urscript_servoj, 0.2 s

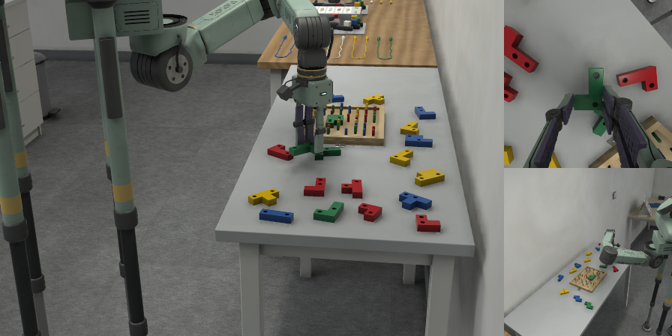R joints -34 108 82 129 71 85 67, 528 -199 60, 0 -1 -100, -30 95 -1, 42. Torso joints 571. Base. Camera 44 -1705 662, 21 90 -39, 97 -23 -2
servoj([-0.5999, 1.8797, 1.4228, 2.2538, 1.2420, 1.4801, 1.1726])
rq_move(166)
set_torso([0.571])
set_base([0.000, 0.000, 0.0000])

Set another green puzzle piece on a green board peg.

servoj([-0.6799, 1.8981, 1.4105, 2.2664, 1.2240, 1.4742, 0.8895])
rq_move(178)
